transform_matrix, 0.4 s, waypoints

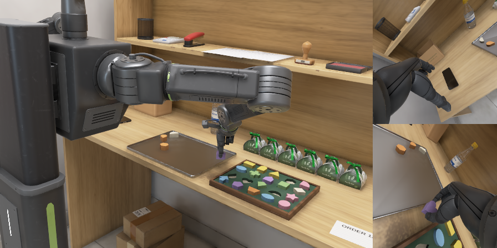R 471 -197 69, 0 0 -100, 76 65 0, 17, tips 13 18 105, 13 59 106, 5 37 55, -9 35 50, -18 34 45. L 361 414 281, 0 0 -100, -100 0 0, 81, tips 13 10 103, 18 -89 104, 3 -90 105, -11 -90 102, -24 -88 86. Base. Camera -454 -818 552, 72 61 -33, 66 -75 5
right matrix: -0.650 0.760 0.000 0.471 0.760 0.650 -0.001 -0.197 0.000 -0.001 -1.000 0.069; gripper: 0.017; thumb: 0.013 0.018 0.105; index: 0.013 0.059 0.106; middle: 0.005 0.037 0.055; ring: -0.009 0.035 0.050; little: -0.018 0.034 0.045
left matrix: 0.000 -1.000 -0.002 0.361 -1.000 0.000 -0.003 0.414 0.003 0.002 -1.000 0.281; gripper: 0.081; thumb: 0.013 0.010 0.103; index: 0.018 -0.089 0.104; middle: 0.003 -0.090 0.105; ring: -0.011 -0.090 0.102; little: -0.024 -0.088 0.086
base: 0.000 0.000 0.000

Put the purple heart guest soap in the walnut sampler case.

right matrix: -0.740 0.672 -0.001 0.450 0.672 0.740 -0.001 -0.312 0.000 -0.001 -1.000 0.058; gripper: 0.002; thumb: 0.014 0.025 0.103; index: 0.014 0.051 0.104; ring: -0.009 0.035 0.049
left matrix: 0.000 -1.000 -0.002 0.361 -1.000 0.000 -0.002 0.413 0.002 0.002 -1.000 0.282
